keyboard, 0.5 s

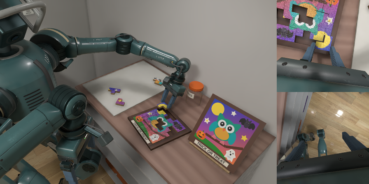R -145 506 349, 0 100 0, -20 0 -98, 110. L 143 705 825, -31 93 -18, -49 0 87, 44. Base. Camera 756, 0 61 79, 100 -1 0

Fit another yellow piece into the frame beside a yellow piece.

L> f8 s1 x3
